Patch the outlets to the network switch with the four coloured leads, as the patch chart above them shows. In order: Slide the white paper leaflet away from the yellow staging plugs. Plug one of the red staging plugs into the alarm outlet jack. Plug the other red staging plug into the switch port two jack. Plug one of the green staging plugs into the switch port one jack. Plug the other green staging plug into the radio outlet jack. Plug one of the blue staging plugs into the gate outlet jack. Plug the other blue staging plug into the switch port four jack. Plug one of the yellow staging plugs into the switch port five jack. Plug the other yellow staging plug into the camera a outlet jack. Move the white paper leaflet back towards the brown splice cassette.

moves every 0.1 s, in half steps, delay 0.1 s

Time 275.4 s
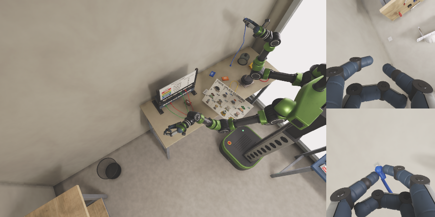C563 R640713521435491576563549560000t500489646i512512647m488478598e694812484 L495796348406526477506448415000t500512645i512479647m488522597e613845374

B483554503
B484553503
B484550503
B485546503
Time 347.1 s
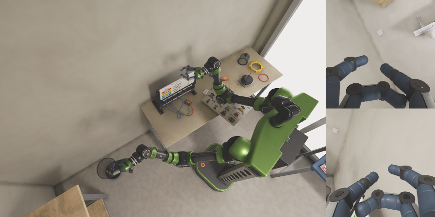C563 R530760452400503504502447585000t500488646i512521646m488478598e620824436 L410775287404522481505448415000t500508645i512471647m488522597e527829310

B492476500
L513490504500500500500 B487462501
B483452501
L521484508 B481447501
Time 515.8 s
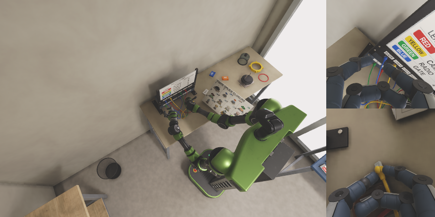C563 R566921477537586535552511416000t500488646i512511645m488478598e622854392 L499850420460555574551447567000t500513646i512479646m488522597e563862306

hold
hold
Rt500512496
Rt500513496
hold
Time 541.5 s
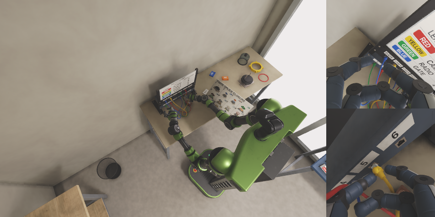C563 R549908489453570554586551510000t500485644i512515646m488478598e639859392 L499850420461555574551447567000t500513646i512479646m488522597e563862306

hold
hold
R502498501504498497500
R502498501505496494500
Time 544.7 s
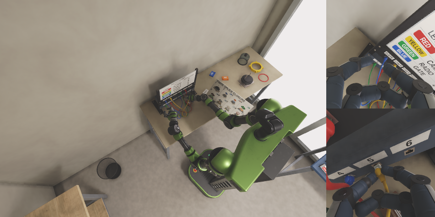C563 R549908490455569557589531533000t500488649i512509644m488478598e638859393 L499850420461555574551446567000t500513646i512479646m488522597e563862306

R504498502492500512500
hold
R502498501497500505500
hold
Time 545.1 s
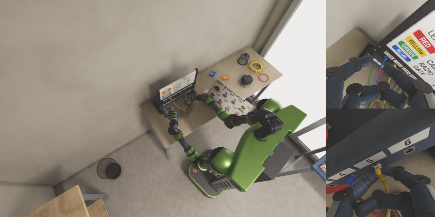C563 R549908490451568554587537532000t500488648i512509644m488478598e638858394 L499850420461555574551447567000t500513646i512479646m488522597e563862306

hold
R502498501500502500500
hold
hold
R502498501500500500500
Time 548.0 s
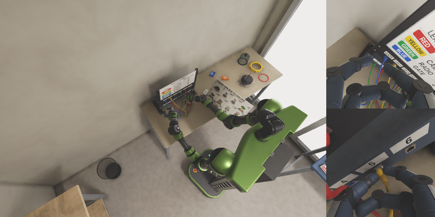C563 R547908490458568559590538520000t500490647i512512644m488478598e636858393 L499849420460555574551446567000t500513646i512479646m488522597e563862306

hold
hold
hold
R496500509
R498500504
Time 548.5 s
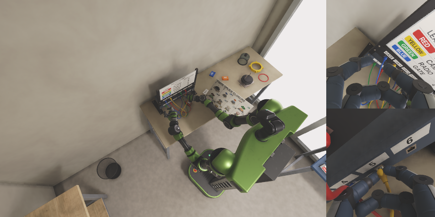C563 R547908490458568559590538520000t500491647i512512644m488478598e636858393 L499849420460554574551446567000t500513646i512479646m488522597e563862306

R499498502
R501498498
hold
hold
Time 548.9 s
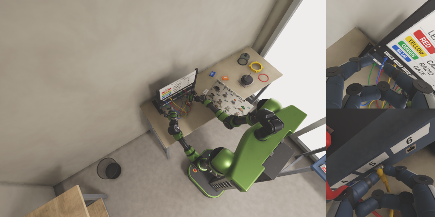C563 R547908490458568559590538520000t500491647i512512644m488478598e637859393 L499850420460555574551447567000t500513646i512479646m488522597e563862306

hold
Rt500500497i500507500
Rt500500496i500512500
Rt500501494i500515499
Rt500503495i500514499
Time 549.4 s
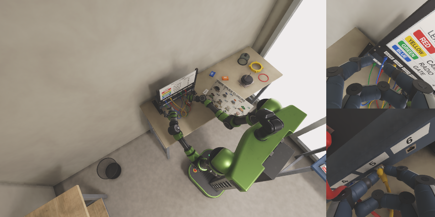C563 R547908490458568559590538520000t500490645i512516644m488478598e637859392 L499850420460555574551447567000t500513646i512479646m488522597e563862306

Rt500504497i500501500
Rt500504501i500493501
Rt500505504i500490501
Rt500506505
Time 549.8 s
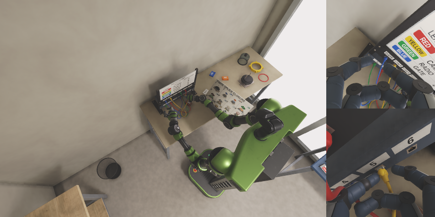C563 R546908490458568559590538520000t500491642i512524644m488478598e637859393 L499850420460555574551447567000t500513646i512479646m488522597e563862306

Rt500506505
Rt500502504i500497500
Rt500501500i500495499
Rt500499496i500493499
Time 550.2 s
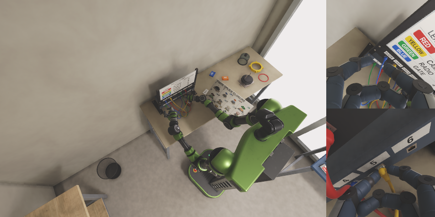C563 R546907490458568559590538520000t500492649i512518645m488480598e637859392 L499849420460555574551446567000t500513646i512479646m488522597e563862306

Rt500491496i500492498
Rt500486496
Rt500489494i500495497
Rt500497493i500500498
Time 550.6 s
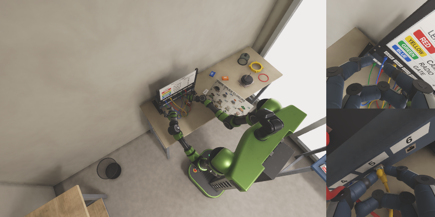C563 R547908490458568559590538520000t500486646i512513644m488479598e637859392 L499850420461555574551447567000t500513646i512479646m488522597e563862306

Rt500506496i500505499
Rt500510502i500509502
Rt500508505i500506503
Rt500512504i500502502
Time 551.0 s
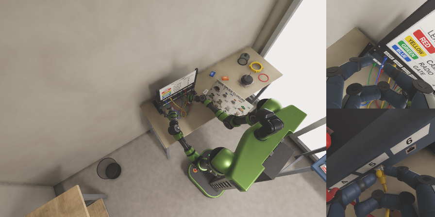C563 R547908490458568559590538520000t500486641i512515643m488478598e637859393 L499850420460555574551447567000t500513646i512479646m488522597e563862306

Rt500514503i500499501
Rt500513502i500498500
Rt500509501i500497500
Rt500506498i500494499
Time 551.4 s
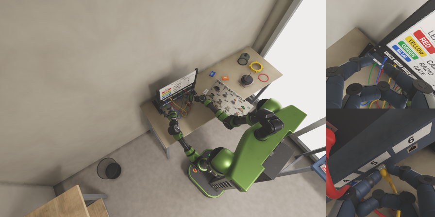C563 R546907490457568559590538521000t500494648i512519645m488480598e637859392 L499849420460555574551446567000t500513646i512479646m488522597e563862306

Rt500502493i500491498
Rt500489496i500489497
Rt500486496i500488496
Rt500487495
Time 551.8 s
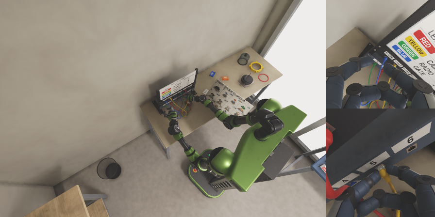C563 R547908490458568559590538520000t500491647i512516645m488479598e637859392 L499850420461555574551447567000t500513646i512479646m488522597e563862306

Rt500494494i500496498
Rt500504497i500504501
Ri500512503
Rt500505499i500518504
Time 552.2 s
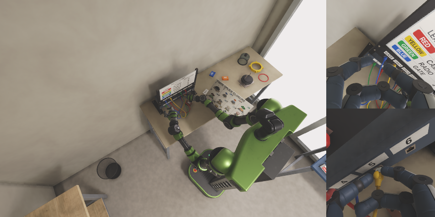C563 R547908490458568560590538520000t500480641i512509643m488478598e637859393 L499849420460555574551447567000t500513646i512479646m488522597e563862306

Ri500512503
Ri500501501
Rt500500499i500494500
Ri500492500
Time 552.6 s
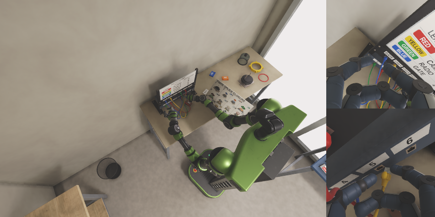C563 R547908490458568559590538520000t500486640i512524646m488478598e637859393 L499850420460555574551447567000t500513646i512479646m488522597e563862306

Ri500495500
hold
hold
R506498492
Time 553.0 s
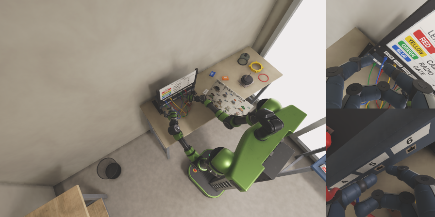C563 R547908490458568559590538520000t500486639i512516646m488478598e637859392 L499850420460555574551447567000t500513646i512479646m488522597e563862306

R511498486
R515498483
R516498485
R515498487
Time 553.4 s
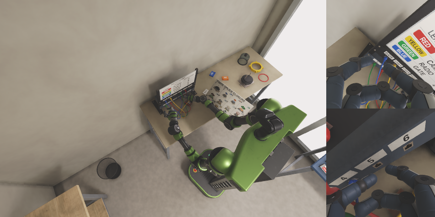C563 R548908489458568560590538520000t500486639i512516646m488478598e638859391 L499850420460555574551447567000t500513646i512479646m488522597e563862306

R514498489
R511498492
hold
hold
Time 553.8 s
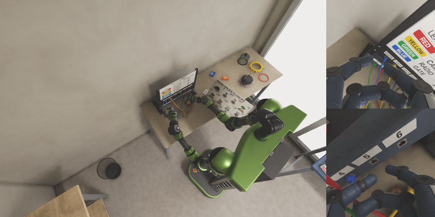C563 R550908487458568559590538520000t500486639i512516646m488478598e640860388 L499850420460555574551447567000t500513646i512479646m488522597e563862306

hold
Rt500493503i500505501
Rt500501505
Rt500503505
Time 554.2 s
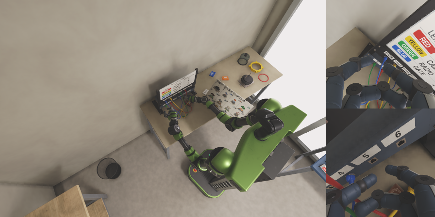C563 R551908487458568559590538520000t500485640i512517646m488478598e640860388 L499850420460555574551447567000t500513646i512479646m488522597e563862306

Ri500502500
Rt500503502
Rt500501501
hold
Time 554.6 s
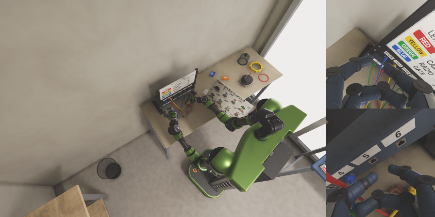C563 R551908487458568559590538520000t500487645i512521647m488478598e640860388 L499850420460555574551447567000t500513646i512479646m488522597e563862306

hold
hold
R507498499
R516498499
R530496501
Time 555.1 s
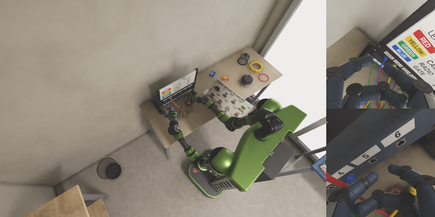C563 R551908487458568559590538520000t500487646i512521647m488478598e640860388 L499850420460555574551447567000t500513646i512479646m488522597e563862306

R541494502
R546494502501504503500
R544494501504510506500
R534494499506518512500
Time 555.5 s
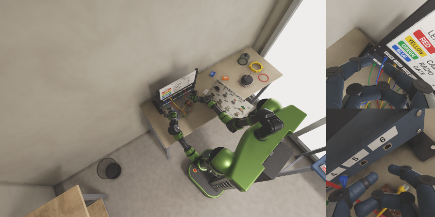C563 R558907488458568560590539519000t500487646i512521647m488478598e643861386 L499850420460555574551447567000t500513646i512479646m488522597e563862306

R529494496506524514500
R520494494507530517500
R520496492507532517500
R520494492506534514500
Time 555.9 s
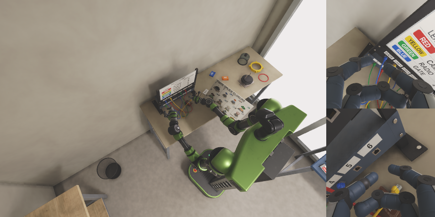C563 R563906488462562569588547507000t500487646i512521647m488478598e647863381 L499850420460555574551447567000t500513646i512479646m488522597e563862306

R521496493503536512500
R520494492500538509500
R519494493498536508500
R512492494499532506500
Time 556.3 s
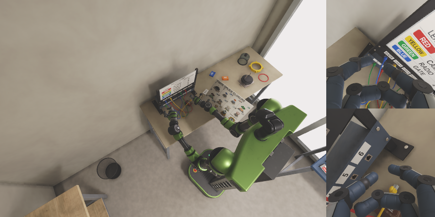C563 R566905487474558577584553489000t500487646i512521647m488478598e649863376 L499850420460555574551447567000t500513646i512479646m488522597e563862306

R505500494496524503500
R502506492494520499500
R499506493492518498500
R494504495488522497500
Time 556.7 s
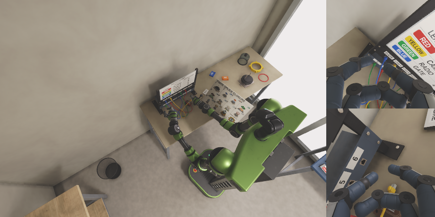C563 R568906486485560579580554475000t500487646i512521647m488478598e648863375 L499850420460555574551447567000t500513646i512479646m488522597e563862306

R488506497483526494500
R485510495480530490500
R483512494478530490500
R483512494475528488500
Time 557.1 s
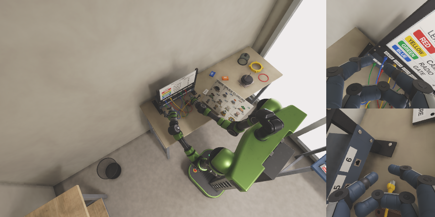C563 R566908485500568573577547457000t500487646i512521647m488478598e644863378 L499850420460555574551447567000t500513646i512479646m488522597e563862306

R483510494473524487500
R484508497471522486500
R487508496472520484500
R487506498470518483500
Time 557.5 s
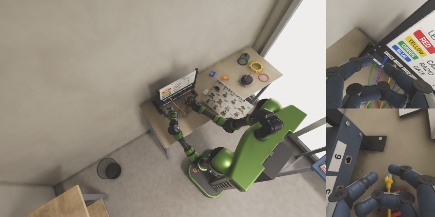C563 R563910484516578560572532439000t500487646i512521647m488478598e635860385 L499850420460555574551447567000t500513646i512479646m488522597e563862306

R487506498470516483500
R487506498468514483500
R490506497470512483500
R493502497476508486500
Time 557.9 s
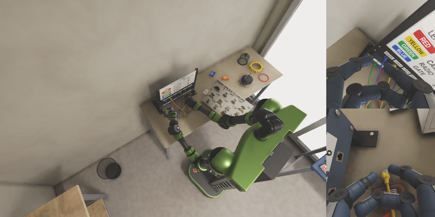C563 R561912484530585543568512428000t500487646i512521647m488478598e625855392 L499850420460555574551447567000t500513646i512479646m488522597e563862306

R496500498483504489500
hold
hold
hold
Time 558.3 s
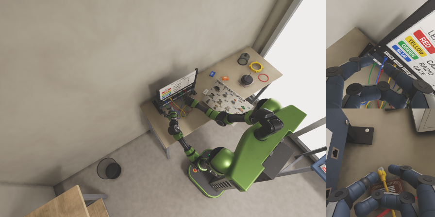C563 R560912483536587534567501425000t500487646i512521647m488478598e619851397 L499850420460555574551447567000t500513646i512479646m488522597e563862306

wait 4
R500500500
hold
hold
hold
Rt500497500i500499500
hold
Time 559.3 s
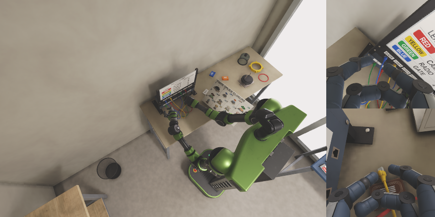C563 R560913484536587534567502426000t500487646i512521647m488478598e619851397 L499850420460555574551447567000t500513646i512479646m488522597e563862306

R503498499
Ri500499500
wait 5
R500502500497502496500
R498506499495502493500
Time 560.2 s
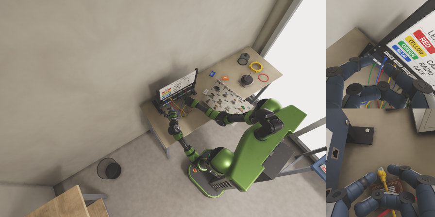C563 R560913484536587534567501425000t500484646i512520647m488478598e619851397 L499850420460555574551447567000t500513646i512479646m488522597e563862306

R495512497490500489500
R493518497486500487500
R495518497488500488500
R498516495491500491500
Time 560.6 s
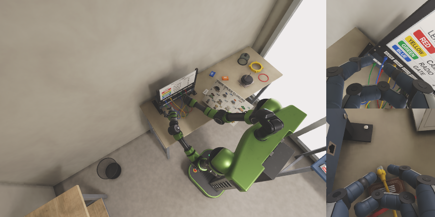C563 R559915483542586529566493425000t500484646i512520647m488478598e615848400 L499850420460555574551447567000t500513646i512479646m488522597e563862306

R501516494494500495500
R501514494
R501512494
R503508495
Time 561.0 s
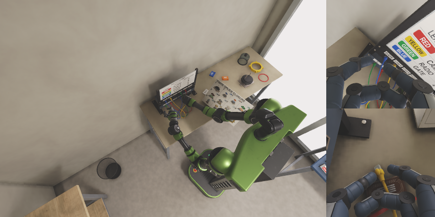C563 R559918483544586526566489426000t500484646i512520647m488478598e612845403 L499850420460555574551447567000t500513646i512479646m488522597e563862306

R502504496
hold
hold
hold
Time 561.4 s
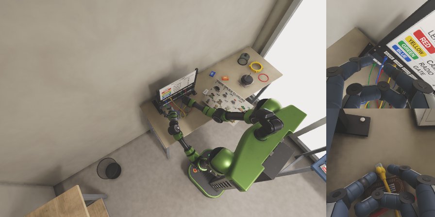C563 R559919482544586526566488426000t500484646i512520647m488478598e611845403 L499850420460555574551447567000t500513646i512479646m488522597e563862306

R503502499
R504504497
R503504495
R501502494
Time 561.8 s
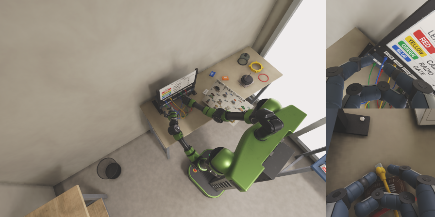C563 R559919482544586526566488426000t500484646i512520647m488478598e611845403 L499850420460555574551447567000t500513646i512479646m488522597e563862306

hold
hold
hold
R499498497504506502500
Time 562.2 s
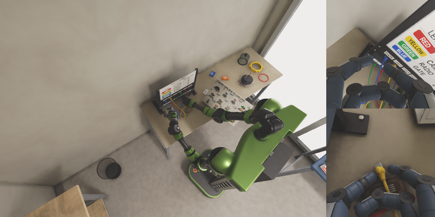C563 R559920482544586526566488426000t500484646i512520647m488478598e611845402 L499850420460555574551447567000t500513646i512479646m488522597e563862306

R499500497505510503500
R499500497507514503500
R499498497507514503500
R501498498505510503500
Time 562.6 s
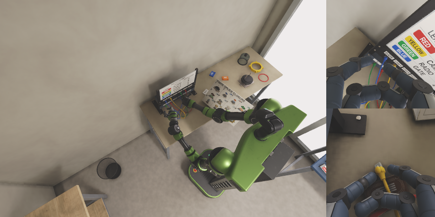C563 R559920481544586526561492421000t500484646i512520647m488478598e611845402 L499850420460555574551447567000t500513646i512479646m488522597e563862306

hold
hold
hold
hold
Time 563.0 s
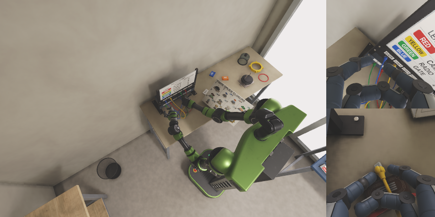C563 R559920481544586526559494419000t500484646i512520647m488478598e610845402 L499850420460555574551447567000t500513646i512479646m488522597e563862306

hold
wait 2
R504498497
hold
hold
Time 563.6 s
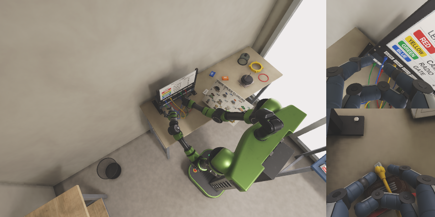C563 R559920481544586526559494419000t500484646i512520647m488478598e610845402 L499850420460555574551447567000t500513646i512479646m488522597e563862306

hold
R501498498t500506500i500492500
Ri500474488
Ri500474488
Rt500505499i500474486
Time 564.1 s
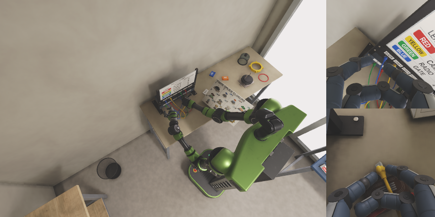C563 R559920481544586526559494419000t500487646i512513646m488478598e610845402 L499850420460555574551447567000t500513646i512479646m488522597e563862306

Rt500511497i500475485
Rt500517495
Rt500523492i500476485
Rt500528488
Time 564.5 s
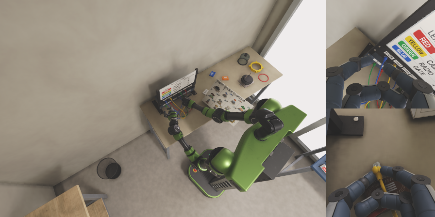C563 R559920481544586526559494419000t500484648i512508644m488478598e610845402 L499850420460555574551447567000t500513646i512479646m488522597e563862306

Rt500531484
hold
hold
R503494499
